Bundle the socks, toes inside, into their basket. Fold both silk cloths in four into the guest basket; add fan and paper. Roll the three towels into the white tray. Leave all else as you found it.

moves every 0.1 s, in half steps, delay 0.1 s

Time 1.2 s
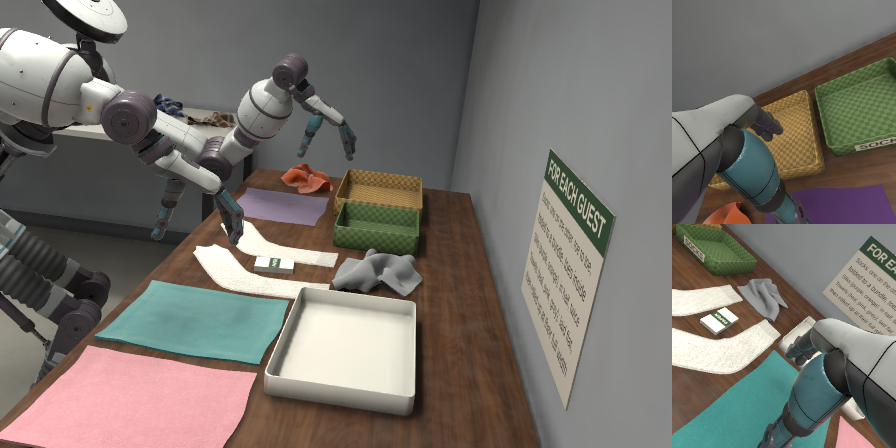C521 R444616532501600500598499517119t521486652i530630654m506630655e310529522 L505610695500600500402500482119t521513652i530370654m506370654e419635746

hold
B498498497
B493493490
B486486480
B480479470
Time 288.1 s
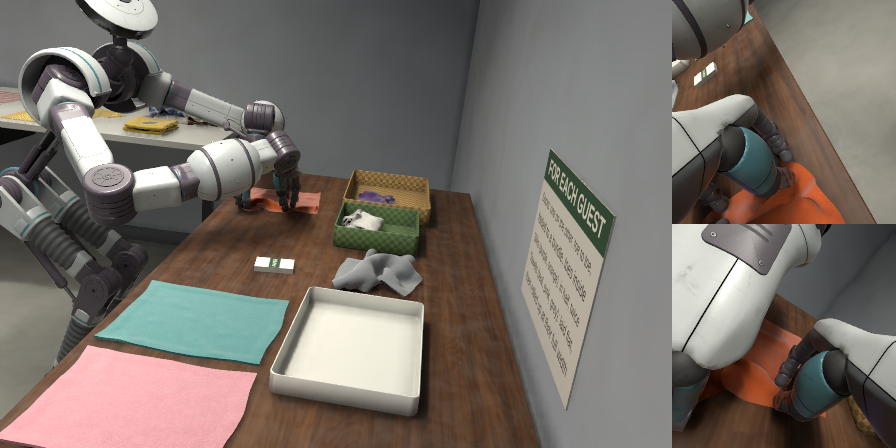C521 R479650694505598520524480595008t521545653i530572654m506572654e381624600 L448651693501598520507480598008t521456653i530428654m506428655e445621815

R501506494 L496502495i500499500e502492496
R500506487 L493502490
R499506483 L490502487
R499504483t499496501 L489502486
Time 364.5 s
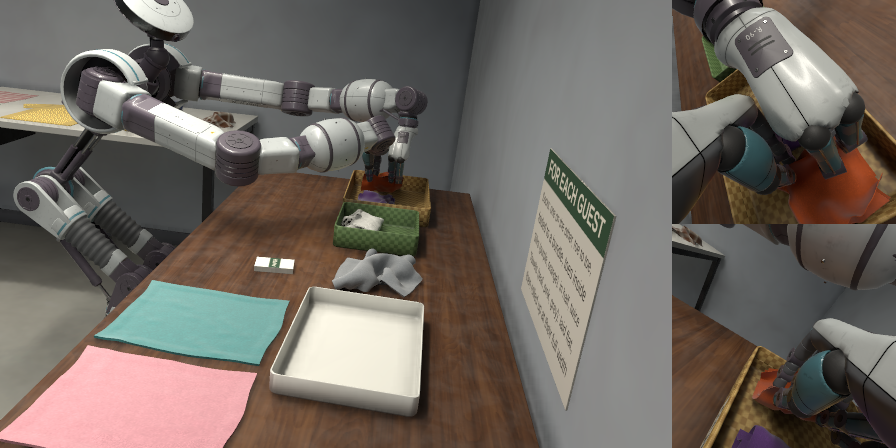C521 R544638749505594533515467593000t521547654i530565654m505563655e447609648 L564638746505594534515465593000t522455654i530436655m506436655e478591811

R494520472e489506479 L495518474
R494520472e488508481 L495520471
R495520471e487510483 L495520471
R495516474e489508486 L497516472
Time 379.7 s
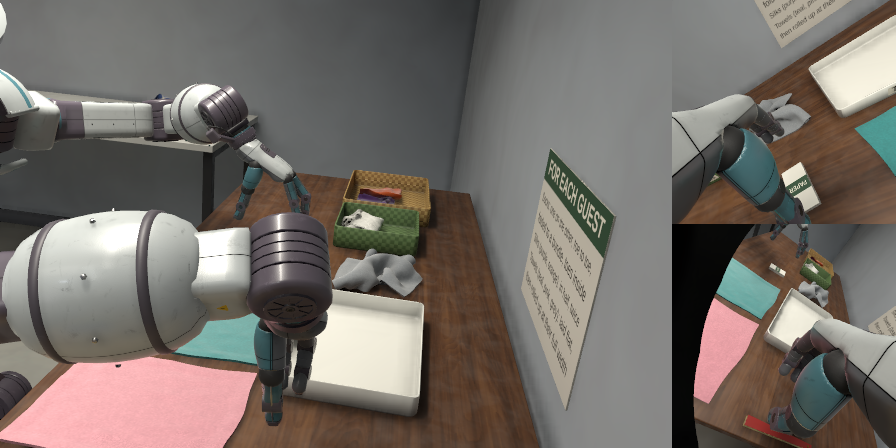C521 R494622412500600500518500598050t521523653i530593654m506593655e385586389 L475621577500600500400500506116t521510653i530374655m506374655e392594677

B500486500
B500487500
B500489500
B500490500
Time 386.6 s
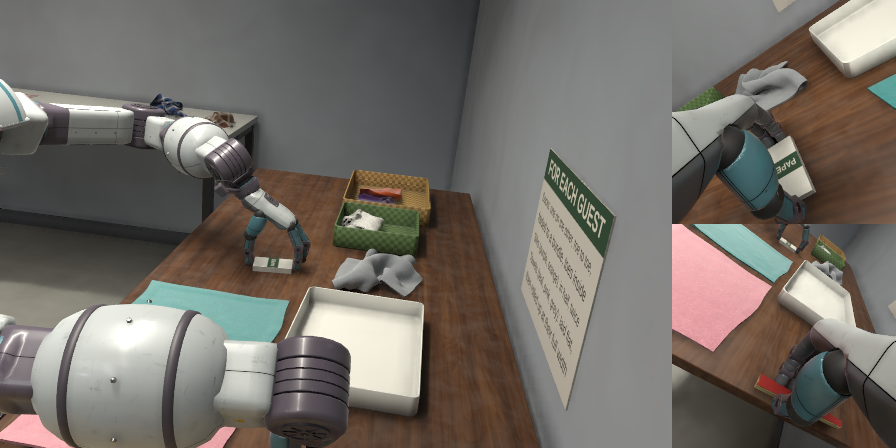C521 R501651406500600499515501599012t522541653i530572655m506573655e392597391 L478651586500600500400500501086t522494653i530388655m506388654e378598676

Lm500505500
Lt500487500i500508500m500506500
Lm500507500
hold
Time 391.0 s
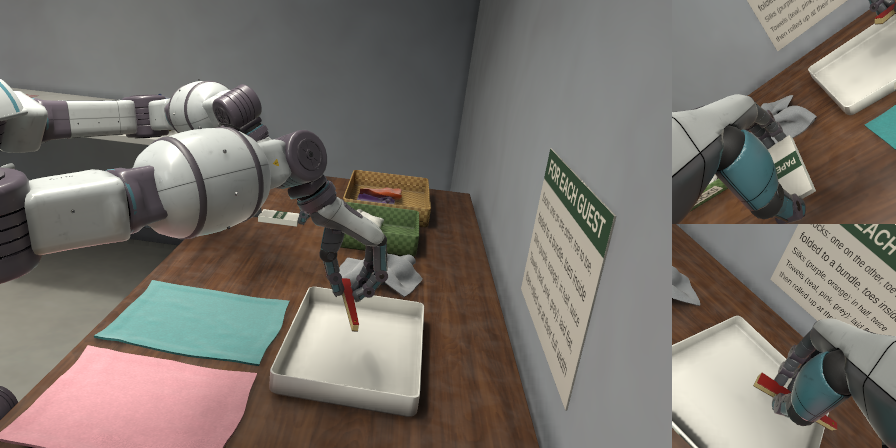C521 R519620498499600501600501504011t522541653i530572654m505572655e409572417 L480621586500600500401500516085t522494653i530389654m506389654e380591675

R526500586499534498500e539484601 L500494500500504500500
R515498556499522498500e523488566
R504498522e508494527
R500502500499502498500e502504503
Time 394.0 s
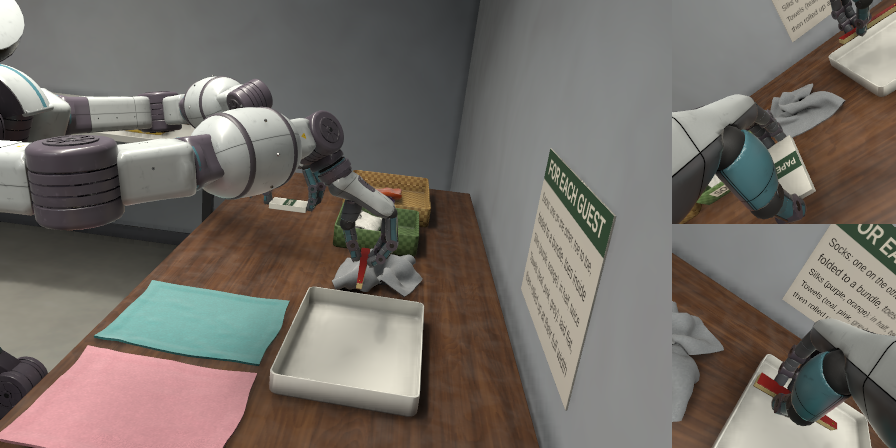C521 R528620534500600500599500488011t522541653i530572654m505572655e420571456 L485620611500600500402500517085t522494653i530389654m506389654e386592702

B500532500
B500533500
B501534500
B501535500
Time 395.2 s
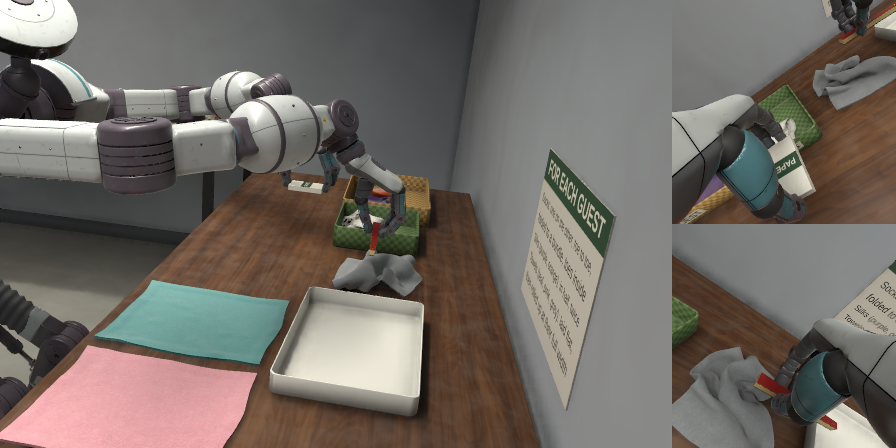C521 R536620577500600500599500487011t522541653i530572654m505572655e428571501 L494621654500600500402500518085t522494653i530389654m506389654e395592746

B501543500
B501543500
B501544500
B501543500
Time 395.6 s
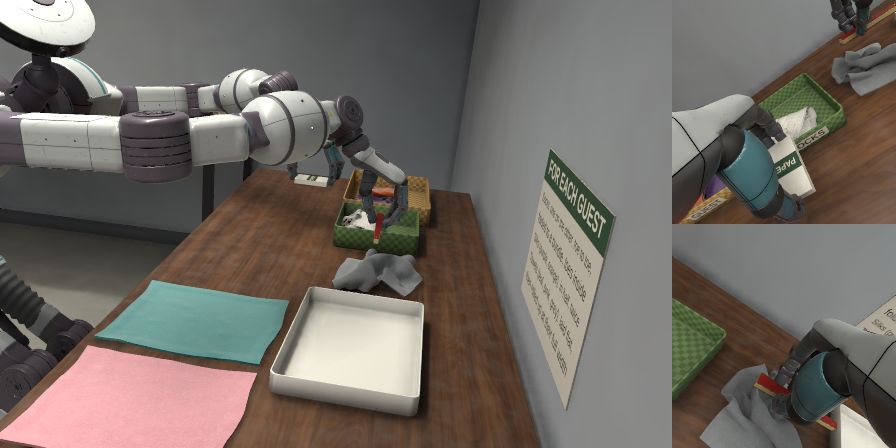C521 R540620595500600500599500487011t522541653i530572654m505572655e432571518 L498621671500600500402500518085t522494653i530389654m506389654e398592763

B501544499
B501544499
B501544500
B501543500
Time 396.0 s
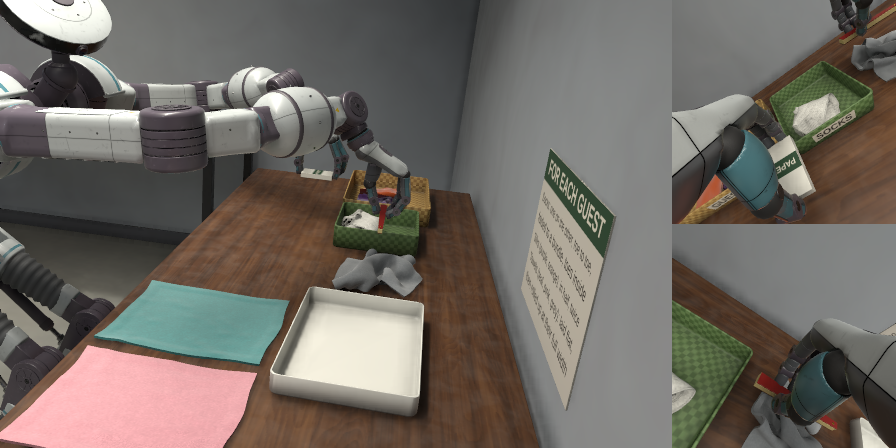C521 R543620610500600500599500487011t522541653i530572654m505572655e435571531 L501620686500600500402500518085t522494653i530389654m506389654e401592776

B501543500
B500543500
B500543500
B501542500
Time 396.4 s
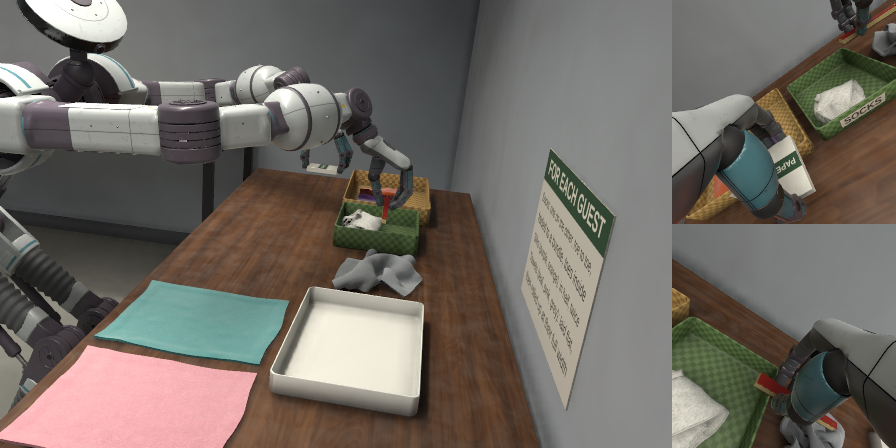C521 R547620629500600500599500487011t522541653i530572654m505572655e439571552 L505620706500600500402500518085t522494653i530389654m506389654e405592798

B501541500
B501540500
B501540499
B501539499
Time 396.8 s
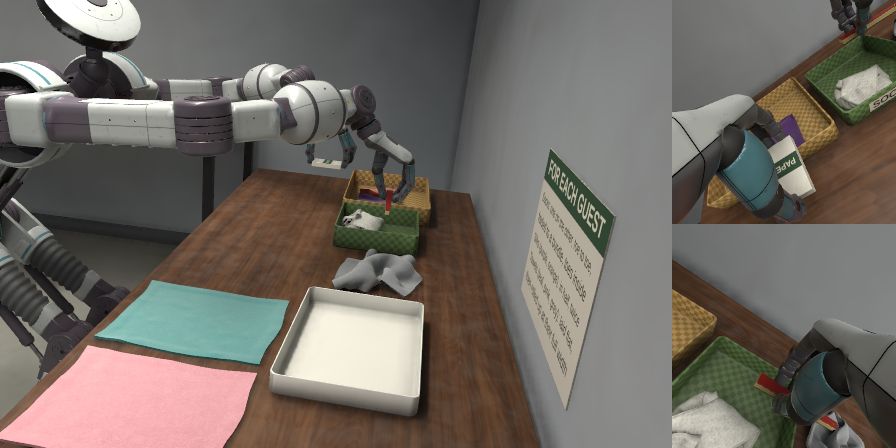C521 R550620644500600500599500487011t522541653i530572654m505572655e441571565 L508621720500600500402500518085t522494653i530389654m506389654e408592810

B501538500
B500537500
B500536500
B501535500
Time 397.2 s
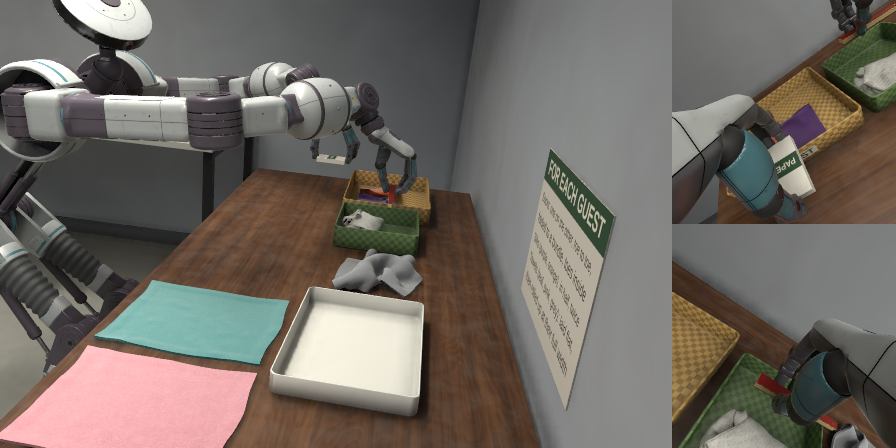C521 R553620661500600500599500487011t522541653i530572654m505572655e445571583 L511621737500600500402500518085t522494653i530389654m506389654e412592829

Lt501487500i499508501 B501534500
B501533500
B500531500
B501529500
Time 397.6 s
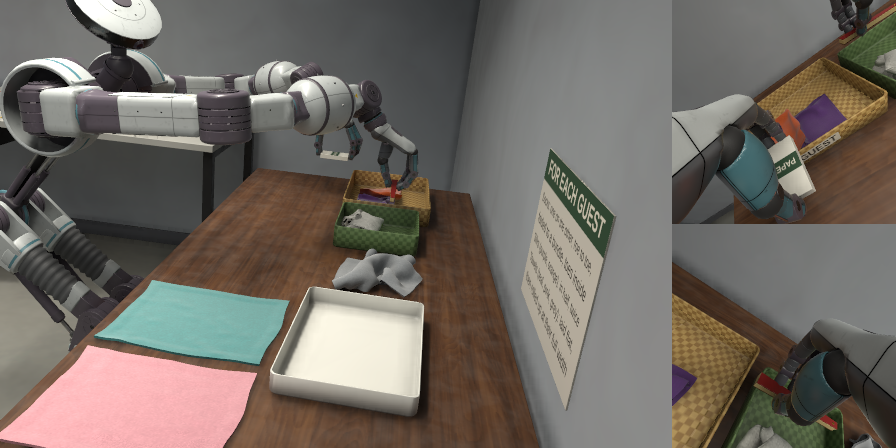C521 R556620674500600500599500487011t522541653i530572654m505572655e448571597 L514621751500600500402500518085t522494653i529389655m505389654e415592842

B501528500
B501526499
B500525499
Rt502513496 B500523500
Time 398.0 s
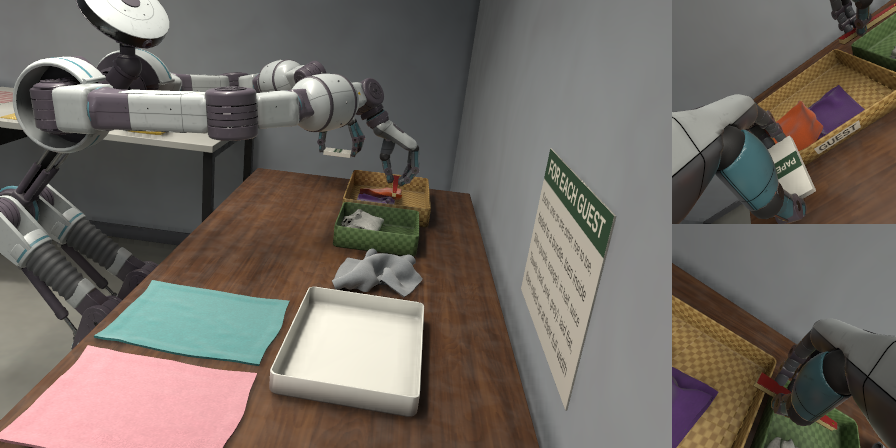C521 R558620685500600500599500487011t522541653i530572654m505572655e450571607 L516621761500600500402500518085t522494653i529389655m505389654e417592853

B500521500
B500519500
B500518500
B501516500
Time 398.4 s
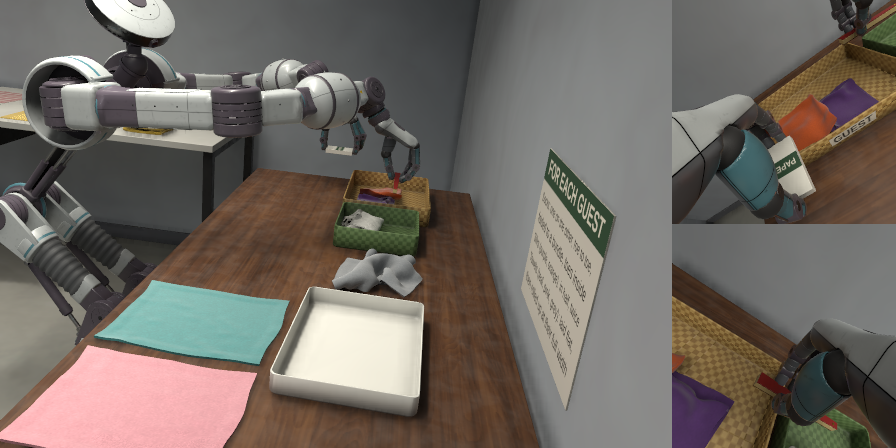C521 R560620693500600500599500487011t522541653i530572654m505572655e451571615 L518620770500600500402500518085t522494653i529389655m505389654e418592861

B501514500
B500512500
B500510500
B500509500
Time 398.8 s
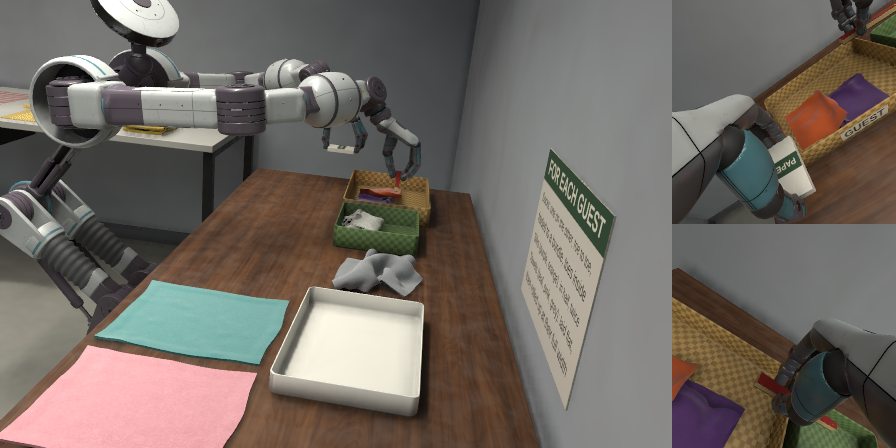C521 R561620698500600500599500487011t522541653i530572654m505572655e452571619 L519621775500600500402500518085t522494653i529389655m505389654e419592865

B500507500
B500504500
Lt499487500i500508500 B500502500
hold
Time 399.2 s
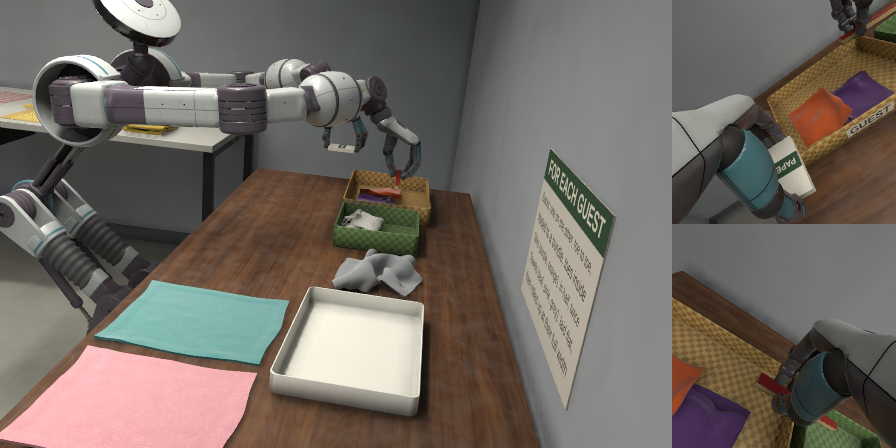C521 R561620701500600500599500487011t522541653i530572654m505572655e453571622 L519621778500600500402500518085t522494653i529389655m505389654e420592868

hold
hold
hold
R510514523499500496500
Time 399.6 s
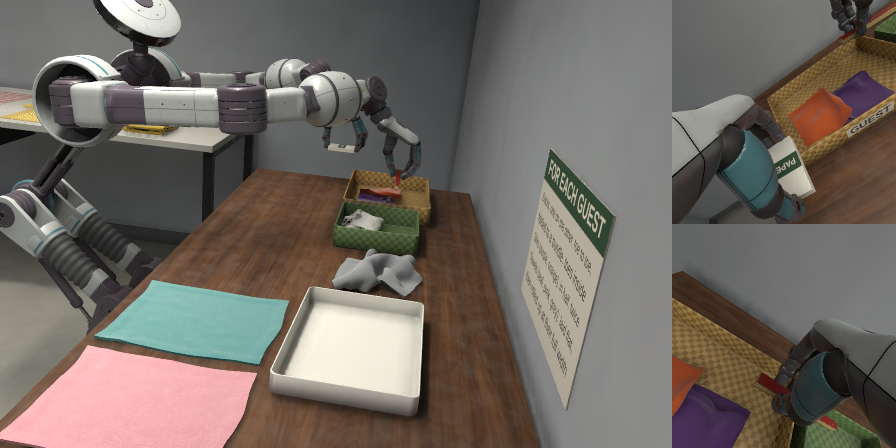C521 R561620701500600500599500487011t522541653i530572654m505572655e453571622 L519620777500600500402500518085t521494653i530389655m505389654e420592868

R521526547498500491500
R526536563499500488500
R526534561499500488500e516516551
R525532559499500488500e513512553
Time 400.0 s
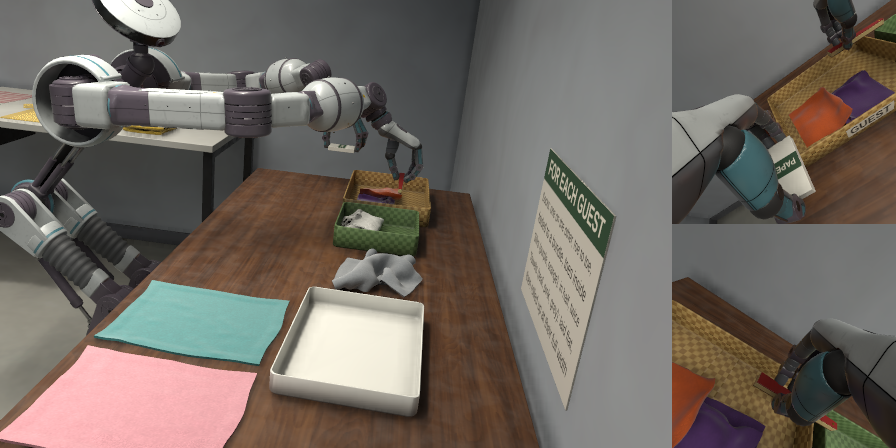C521 R566626712506600499599494487011t522541653i530572654m505572655e456574631 L519621778500600500402500518085t521494653i530389655m505389654e420592868

R523532556499500488500
R516534541498500491500
R507544520
R506540505
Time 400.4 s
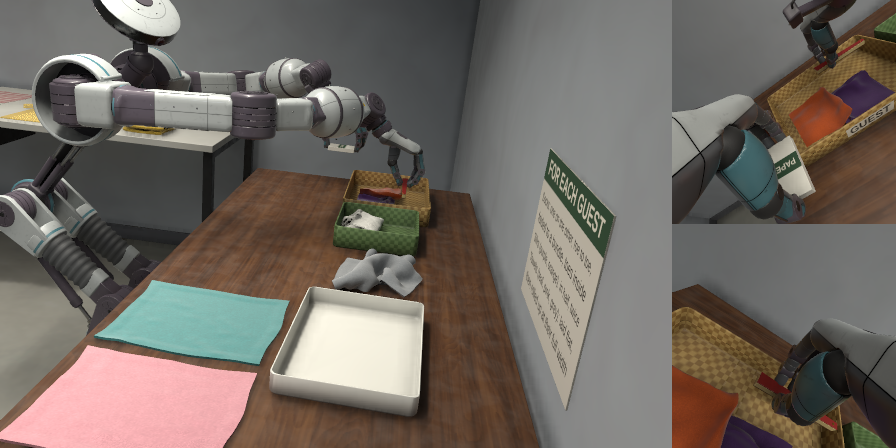C521 R570632720511599498598489487011t522541653i530572654m505572655e458577639 L519621778500600500402500518085t521494653i530389655m505389654e420591868

R505542504
R505540506
R503538508e502516509
R502530506e502510506
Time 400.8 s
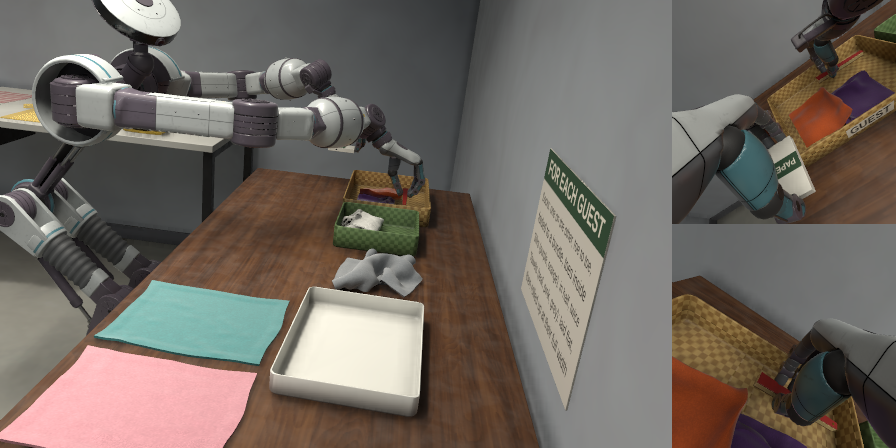C521 R571642721512599498598488487011t522541653i530572654m505572655e458583641 L519620777500600500402500518085t521494653i530389655m505389654e420591868

R503520500t500512496m501496498e501508502
R502514499e500508500
R500514497e500506500
R500514500
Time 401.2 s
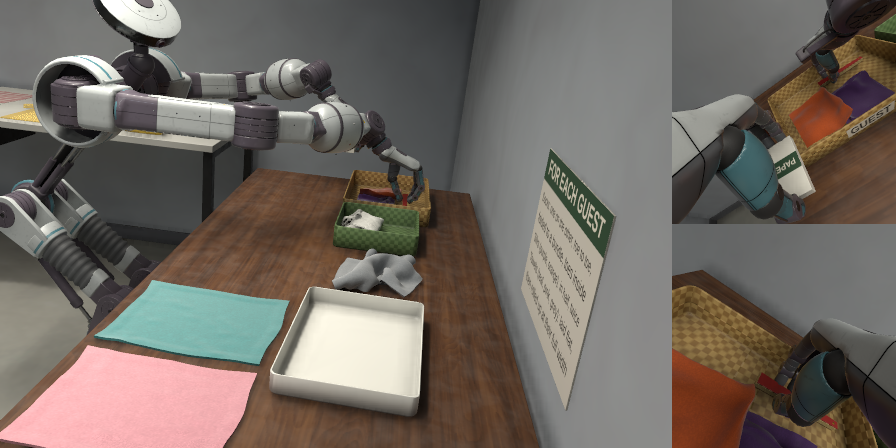C521 R571645721512599498598488487011t522541653i530572654m506572654e458584642 L519620777500600500402500518085t521494653i530389655m505389654e420592868

R500514500
R500508500
hold
hold
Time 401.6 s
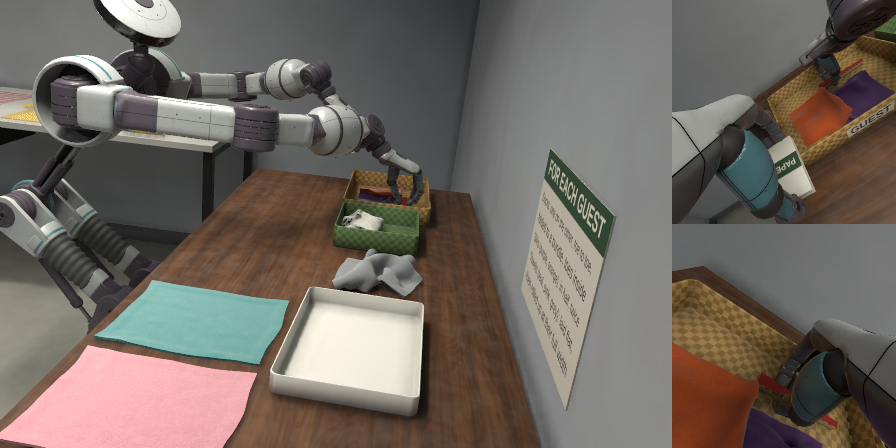C521 R571647721512599498598488487011t522541653i530572654m506572654e458585642 L519620777500600500402500518085t521494653i530389655m505389654e420592868

R500500500
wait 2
R502500499
hold
Rt502512497i499492498
hold
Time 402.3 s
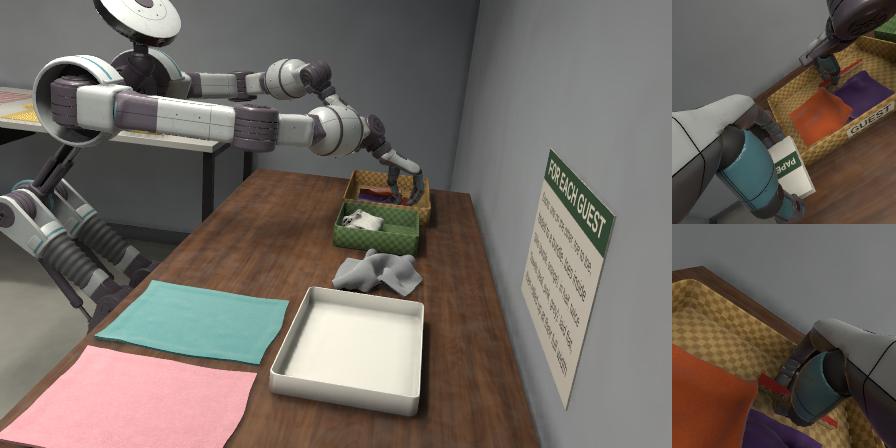C521 R571647721512599498598488487011t522541653i530572654m506572654e458586642 L519620777500600500402500518085t521494653i530389655m505389654e420592868

hold
R500506500
R500512500
hold
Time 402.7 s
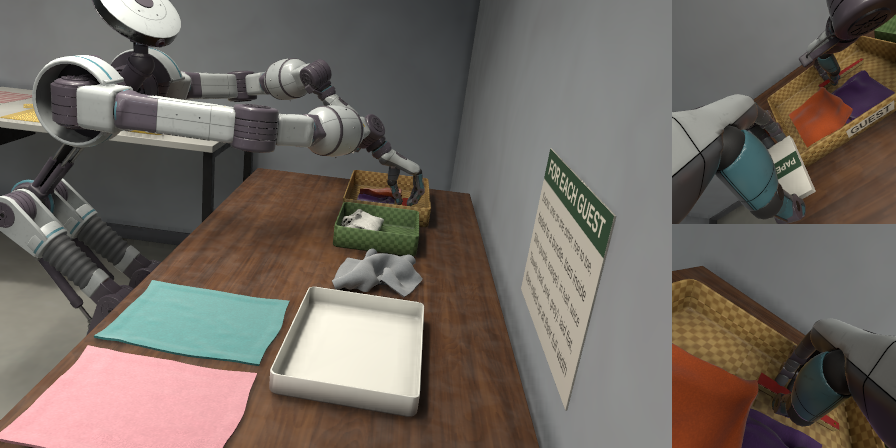C521 R571648721512599498598488487011t522541653i530572655m506572654e458586642 L519620777500600500402500518085t521494653i530389655m505389654e420592868

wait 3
R500502500
R500504500
hold
hold
R500502500t501506499i500496499m500498500
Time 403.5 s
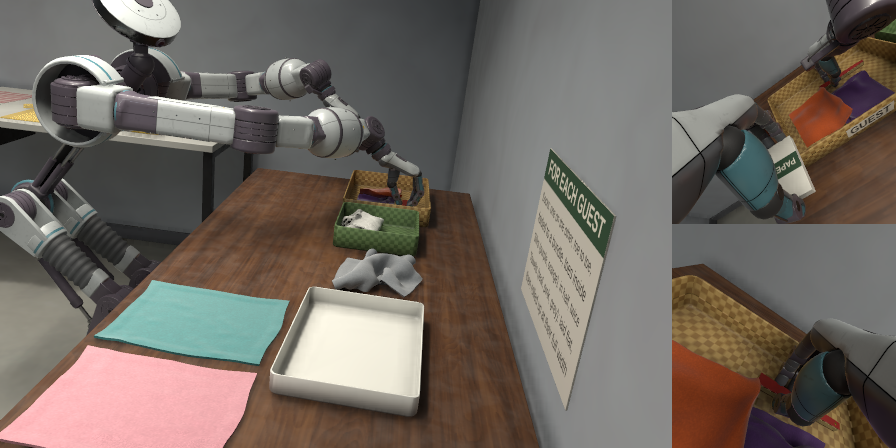C521 R571649721512599498598488487011t522541653i530572655m506572654e458587642 L519620777500600500402500518085t521494653i530389655m505389654e420592868

Rt500499500i500499500m500499500
Ri500501500m500501500
Rt500499500
R500502500t500499500i500501500m500501500
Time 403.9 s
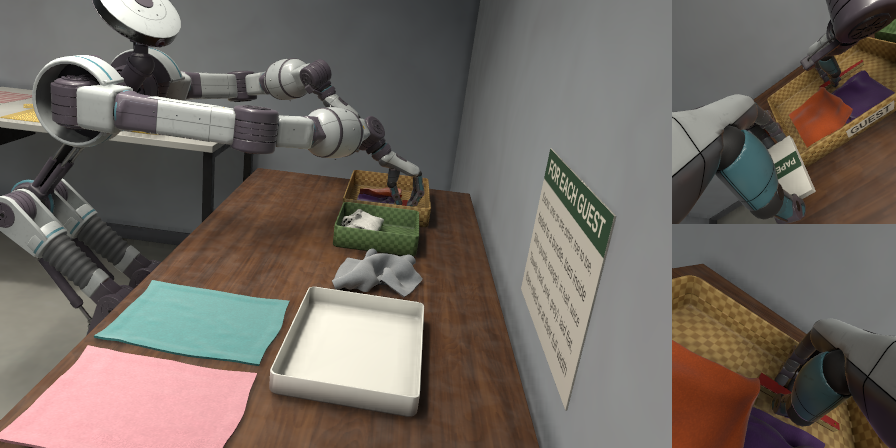C521 R571649721512599498598488487014t522540653i530574655m506573655e458587642 L519620777500600500402500518085t521494653i530389655m505389654e420592868

Rt500498500m500501500
Rt500494500i500505499m500506499
Rt500492500i500508499m500508499
Rt499491501i500507499m500506500
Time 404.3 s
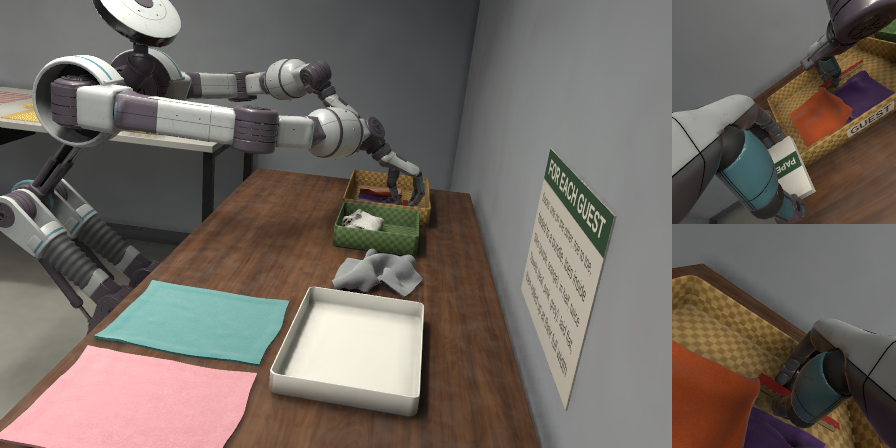C521 R572649721512599498598488487021t522537652i530578655m506578654e458587642 L519620777500600500402500518085t521494653i530389655m505389654e420592868

Rt499492501i500503500
R500500500t499493501
R500492500i500499500
R498484501
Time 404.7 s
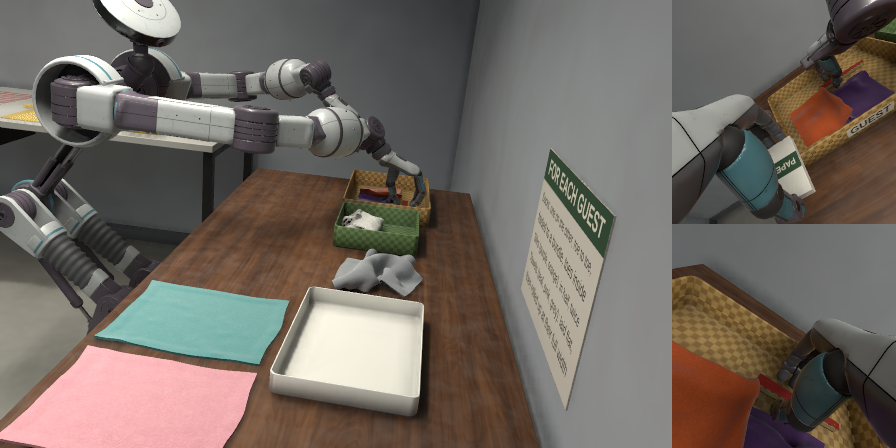C521 R571648721512599498598488487031t521530653i530581654m506581655e458586642 L519620777500600500402500518085t521494653i530389655m505389654e420592868

R497476500t500501500
R497474500t500505500
R500474500t500506500
R500472500e499480498
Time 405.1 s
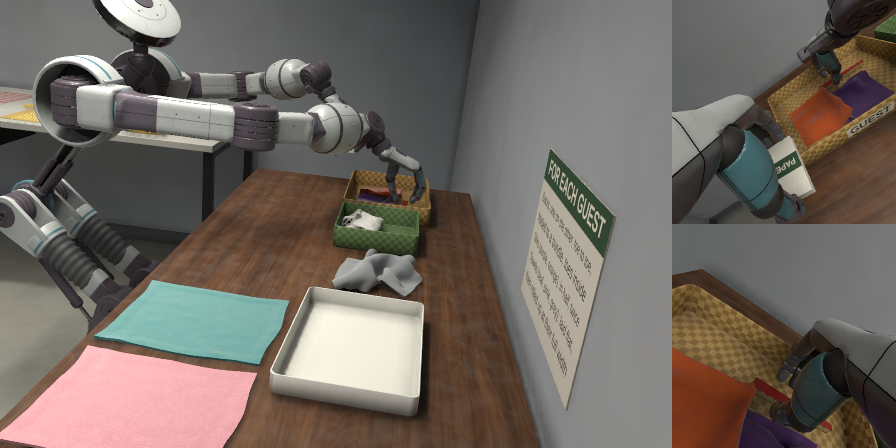C521 R571644721512599498598488487029t521532653i530581654m506581655e458585641 L519620777500600500402500518085t521494653i530389655m505389654e420592868

R495464494t500502500e497472490
R489452486
R484448482
R485446481
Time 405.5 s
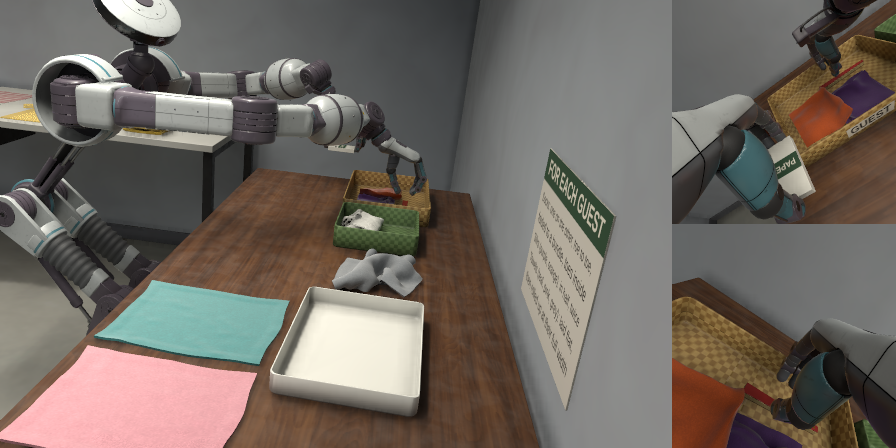C521 R570636719512599498598488487026t521535653i530581654m506581655e458580639 L519620778500600500402500518085t521494653i530389655m505389654e420591868

R487448483
R488452484
R493468490e497476490
hold
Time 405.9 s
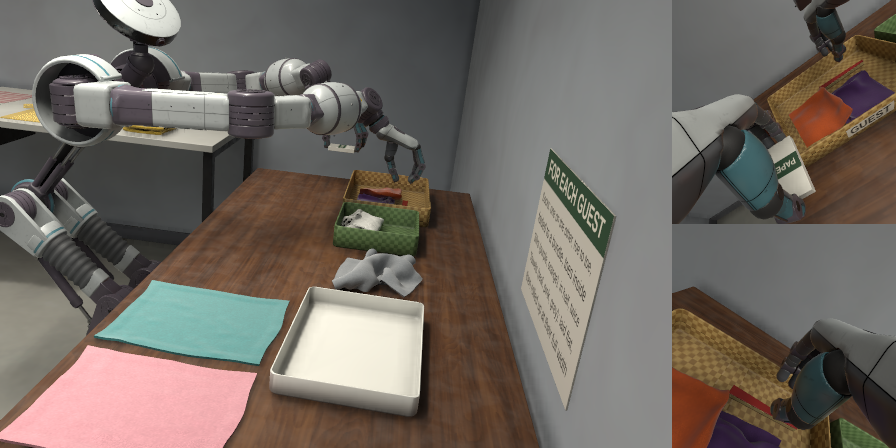C521 R567625715512599498598488487026t521535653i530581654m506581655e456574633 L519620777500600500402500518085t521494653i530389655m505389654e420591868

hold
hold
R483494468 L506500488
R463488435501502502500 L512502476
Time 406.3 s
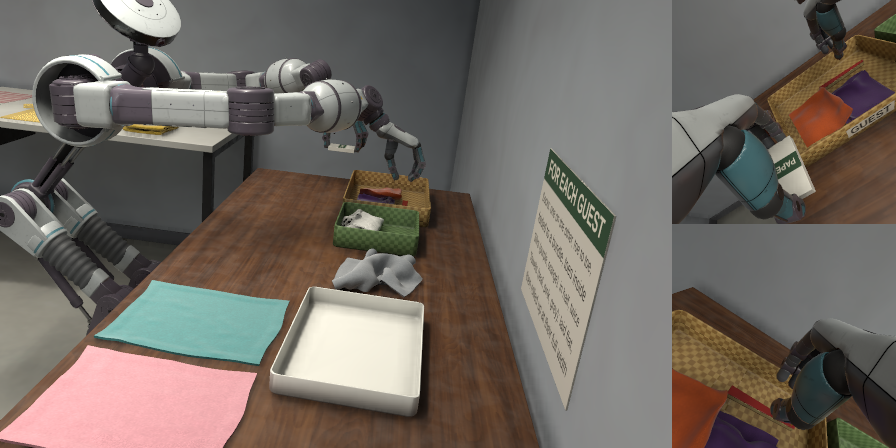C521 R566625714512599498598488487026t521535653i530581654m506581655e456573631 L520621777500600500402500518085t521494653i530389655m505389654e420592867

R456486413502502503500e471490406 L514502466500498500500
R454488414502500506500e469486413 L515500463
R457488417e466486416 L516502468
R455486421499500506500 L515502471
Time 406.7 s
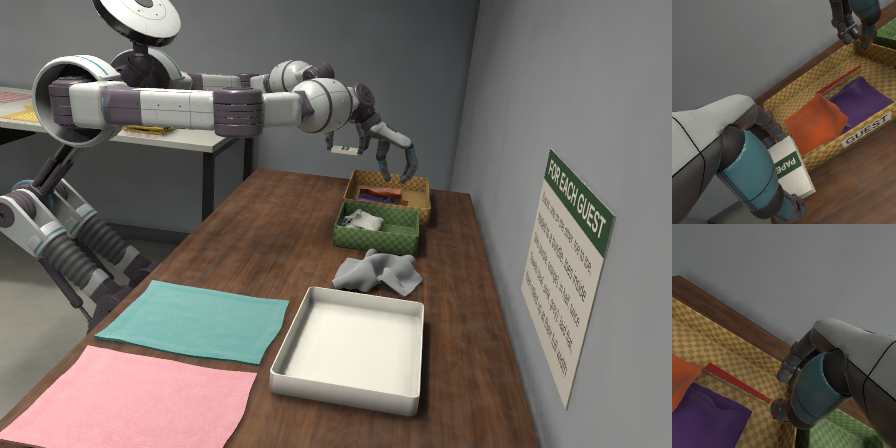C521 R557622697510599499599490486026t521535653i530581654m506581655e449571613 L523621770500600500402500517085t521494653i530389655m505389654e427593863

R454490417500500507500 L515504471500498500500
R456488416 L516502468
R456488416502500506500e453490422 L516502468
R454490417500500507500 L515502463
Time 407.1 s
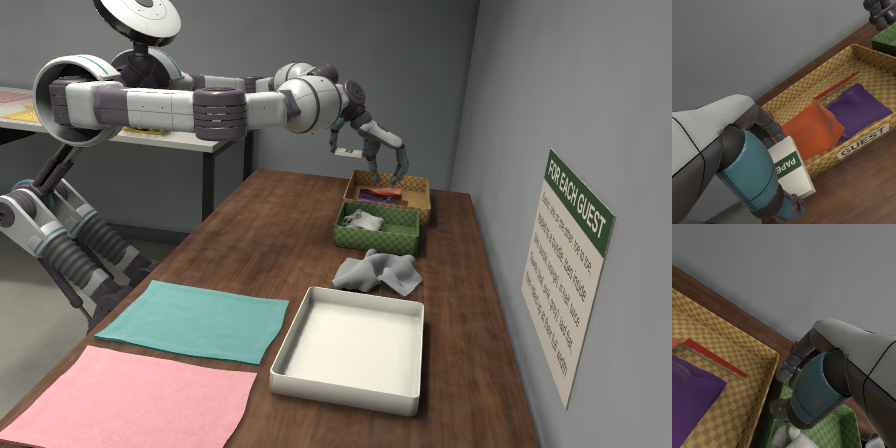C521 R547620681507600499599493486026t521535653i530581654m506581655e441571597 L526622764500600500401500516085t521494653i530389655m505389654e433595858

R452490418 L520506447502498499500
R451498419 L523510425
R451500419501500504500e445500431 L525512411e564512439
R451502416e442496434 L525512408e563508434
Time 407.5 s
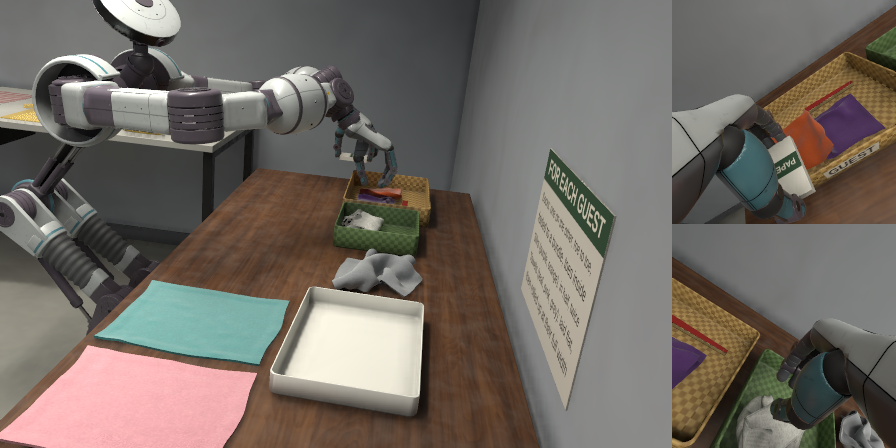C521 R538619666506600499599494486026t521535653i530581654m506581655e433571586 L530623753500600500401500515085t521494653i530389655m505389654e440597852

R451498419e440498438 L525512411500498500500e559510435
R449500420501502504500e438502439 L523512412e558512428
R449500420e436504443 L525512411e554510429
R449500420e436506446 L525512411
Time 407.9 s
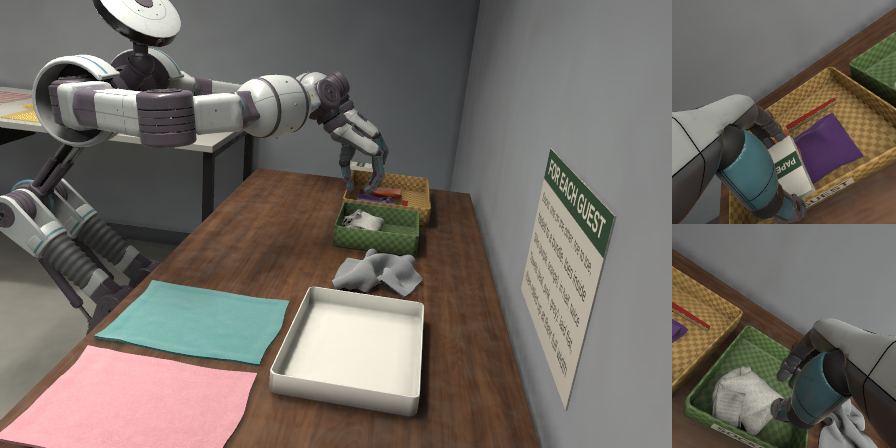C521 R527619648503600500599497486026t521535653i530581654m506581655e417571569 L535626732500600500401500515084t521494653i530389655m505389654e455600834

R449500420500500503500e430506445 L525512411
R449500420501498504500e432506451 L523512412
R451500419e428506452 L523512412500498500500
R451500419500500503500e429506456 L525512411
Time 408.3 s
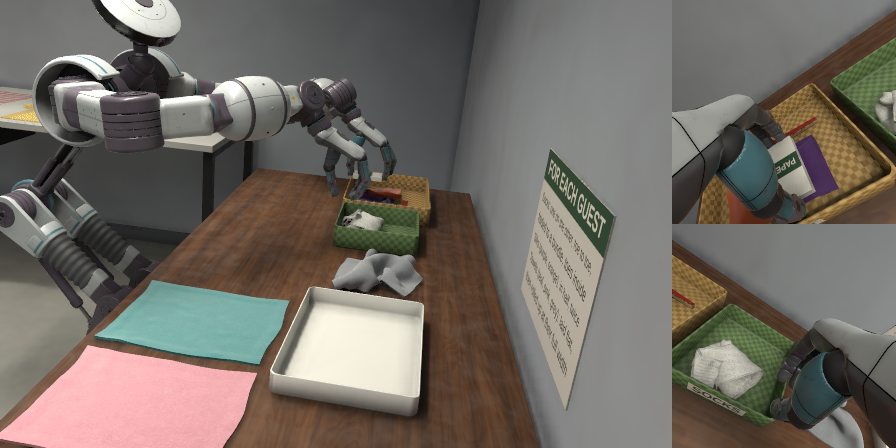C521 R516619632502600500599498486026t521535653i530581654m506581655e402572559 L540628714499600500401499514084t521494653i530389655m505389654e465601819

R451498419500502503500e424504457 L525510411
R453500428501500504500e433506465 L521512416500500497500
R469498453e456504478 L514506446
Re484502492
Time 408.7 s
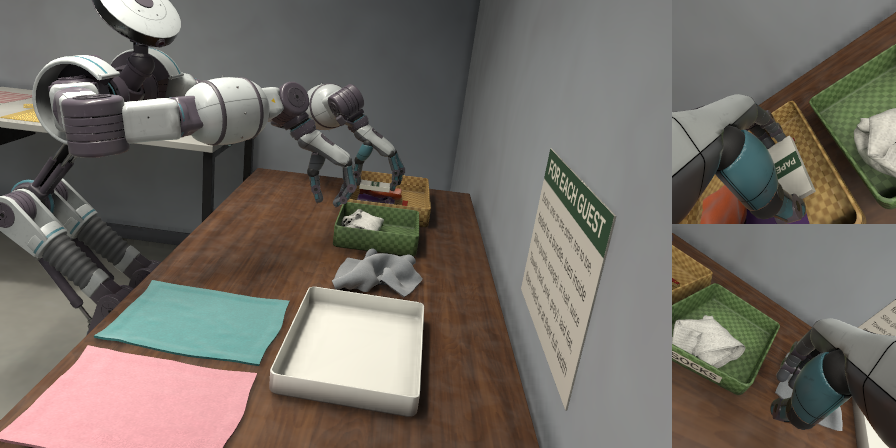C521 R507619617500600500599500486026t521535653i530581654m506581655e389573551 L544630697500600500401499514084t521494653i530389655m505389654e471602804

R500500500 L502500503
hold
L500500500
hold
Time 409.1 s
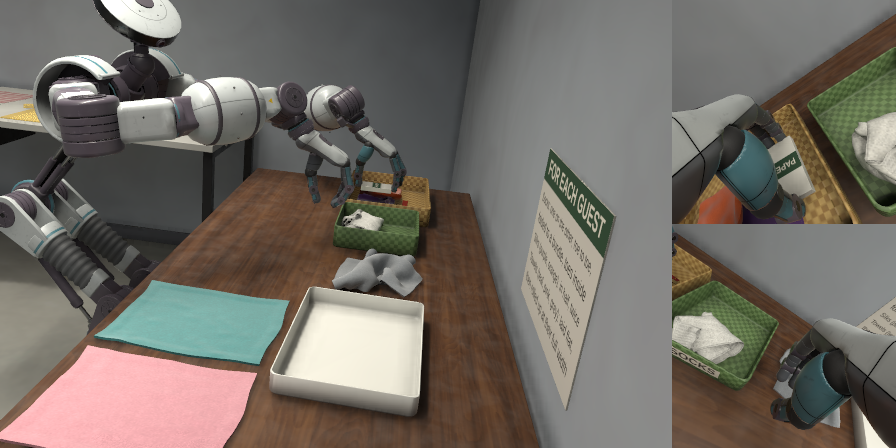C521 R507619618500600500599500486026t521535653i530581654m506581655e389573552 L545630698500600500401500514084t521494653i530389655m505389654e471602804

L499500496
R499500498 L500500497
L500500497
hold
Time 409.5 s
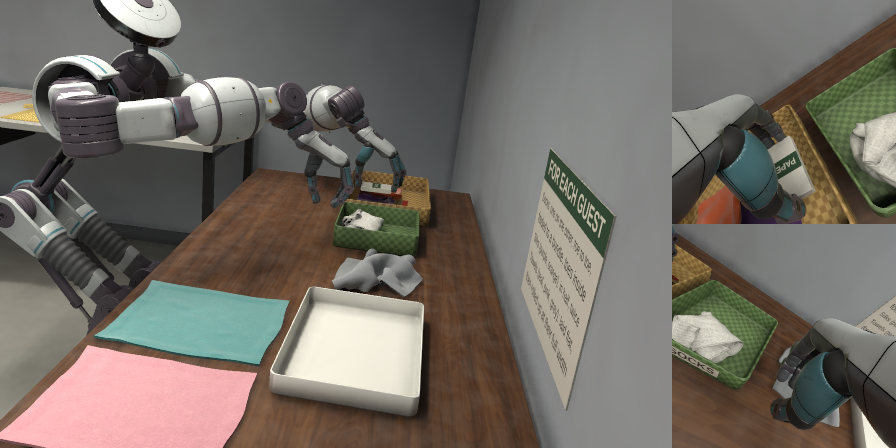C521 R507619617500600500599500486026t521535653i530581654m506581655e388573551 L545630697500600500401500514084t521494653i530389655m505389654e471602803

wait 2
L500516500
L500532497
L500544497
L500540497
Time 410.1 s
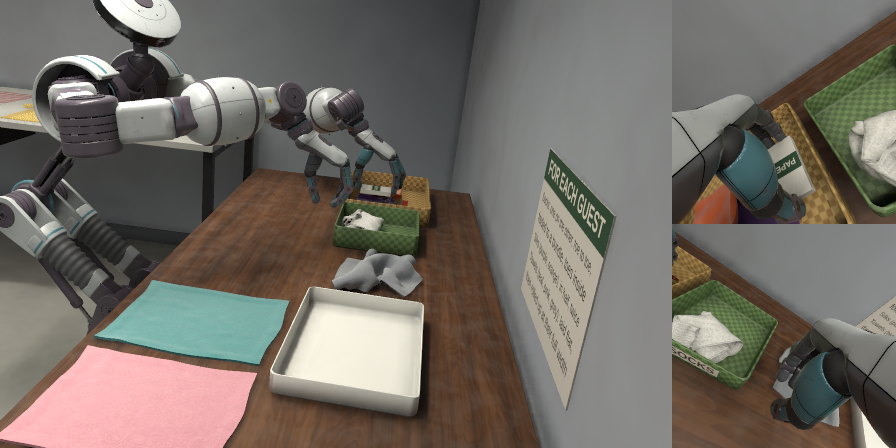C521 R507619617500600500599500486026t521535653i530581654m506581655e388573551 L545634697500600500401500514084t521494653i530389655m505389654e471605803

L500540497
L500540497
L502532499e497510502
L500522500
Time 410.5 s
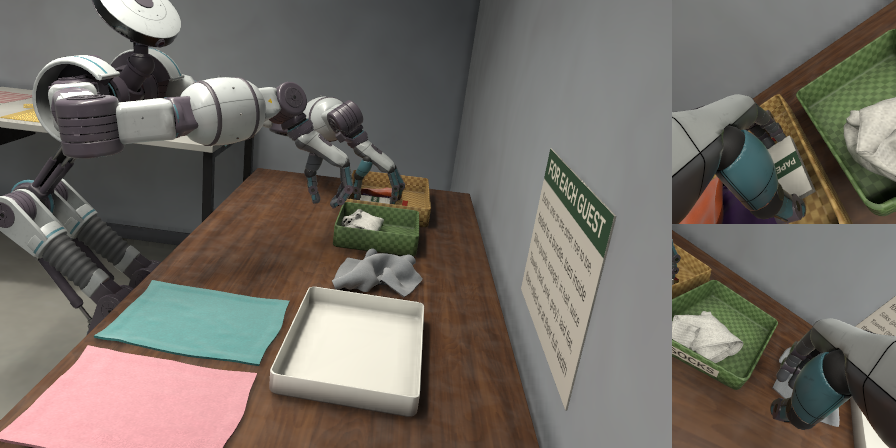C521 R507619617500600500599500486026t521535653i530581654m506581655e388573551 L545642696500600500401500514084t521494653i530389655m505389654e470608803

L500516500
L499516498
L499516498t501487500m500506499
L499514498
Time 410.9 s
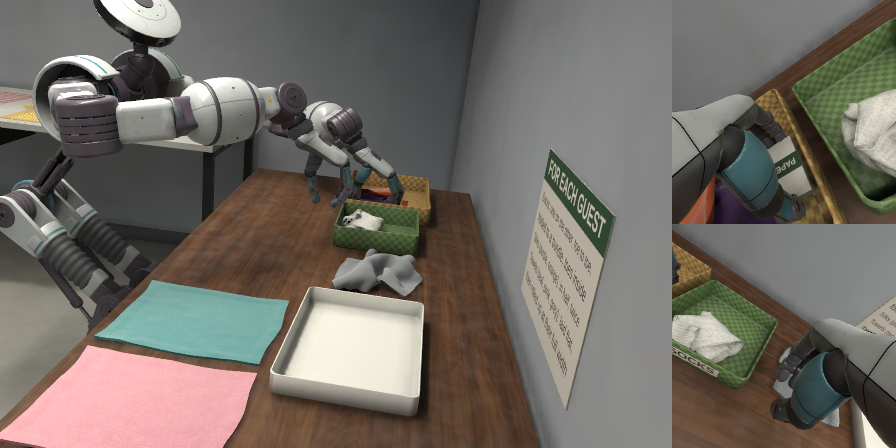C521 R507619617500600500599500486026t521535653i530581654m506581655e388573551 L545646696500600500401500514084t521494653i530389655m505389654e469610803

L500510500
hold
hold
hold
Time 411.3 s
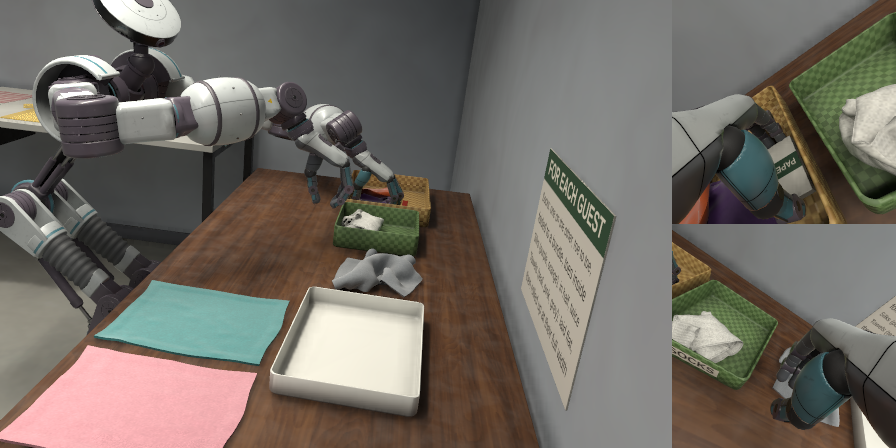C521 R507619617500600500599500486026t521535653i530581654m506581655e388573551 L545648696500600500401500514084t522494653i530389655m505389654e469611803

hold
hold
L501498504
hold
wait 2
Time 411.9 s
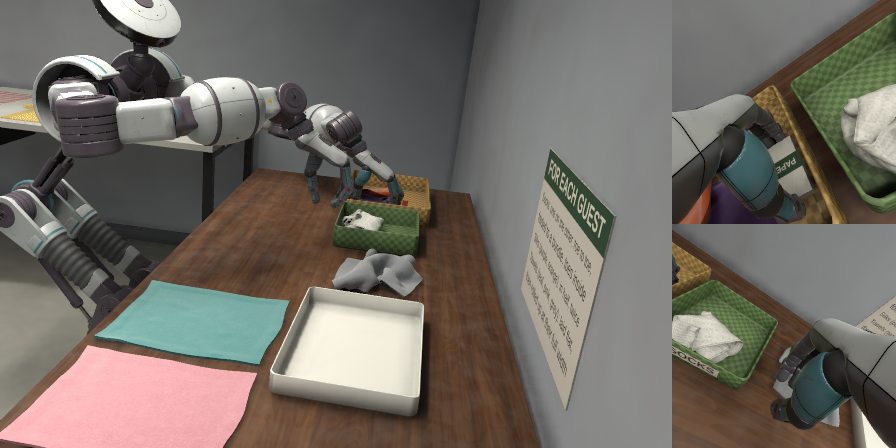C521 R507619617500600500599500486026t521535653i530581654m506581655e388573551 L545648697500600500401500514084t522494653i530389655m505389654e469611804

L500508500
L500512500
L500512500
hold
hold
